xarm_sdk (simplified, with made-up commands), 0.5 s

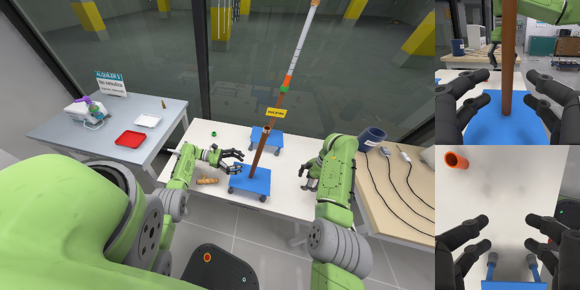R 569 -207 837, 0 0 -100, -97 -23 0, 46, tips 19 -31 147, 18 31 147, -18 31 147, -18 -31 147. L 496 100 898, 17 -99 0, -99 -17 1, 46, tips 19 31 146, 18 -31 147, -18 -31 147, -18 31 147. Base. Camera 104 33 1459, 60 28 -75, 42 -91 0
right.set_servo_cartesian([569.1, -206.8, 836.8, 179.9, 0.1, -76.5])
right.set_gripper_position(309)
right.move_thumb(18.5, -31.2, 146.8)
right.move_index(18.4, 30.7, 146.8)
right.move_middle(-18.4, 30.8, 146.8)
right.move_ring(-18.4, -30.9, 146.7)
left.set_servo_cartesian([495.6, 99.9, 897.8, 91.5, -89.6, 8.3])
left.set_gripper_position(307)
left.move_thumb(18.7, 30.9, 146.5)
left.move_index(18.4, -30.7, 147.0)
left.move_middle(-18.4, -30.8, 146.6)
left.move_ring(-18.4, 30.6, 146.9)
base.move(0.0, 0.0, 0.0)

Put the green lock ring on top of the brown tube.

right.set_servo_cartesian([567.0, -207.4, 838.2, 180.0, 0.2, -77.0])
right.set_gripper_position(310)
right.move_index(18.4, 30.5, 146.2)
right.move_middle(-18.4, 30.9, 146.1)
right.move_ring(-18.4, -30.9, 146.1)
left.set_servo_cartesian([493.6, 98.7, 898.8, 119.7, -89.8, -19.9])
left.move_thumb(18.7, 31.0, 146.4)
left.move_index(18.4, -30.8, 146.9)
left.move_middle(-18.4, -30.9, 146.5)
left.move_ring(-18.4, 30.7, 146.9)
base.move(44.1, 23.2, -0.1)
